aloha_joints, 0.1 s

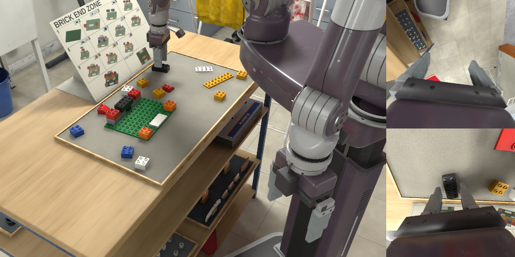R joints 82 72 17 55 1 35 -37, 131 -677 48, 1 1 -100, 72 70 1, 43. L joints 17 7 30 123 0 20 -17, 316 265 259, 0 0 -100, 0 100 0, 94. Torso joints 895. Base. Camera 713 592 832, -39 -68 -62, -87 49 1
[0.291, 0.120, 0.517, 2.151, 0.000, 0.354, -0.292, 1.00, 1.430, 1.263, 0.302, 0.966, 0.014, 0.616, -0.642, 0.46, 0.895, 0.000, 0.000, 0.000]

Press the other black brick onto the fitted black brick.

[0.291, 0.120, 0.517, 2.151, 0.000, 0.354, -0.291, 1.00, 1.429, 1.300, 0.297, 0.940, 0.013, 0.610, -0.640, 0.46, 0.895, 0.000, 0.000, 0.000]
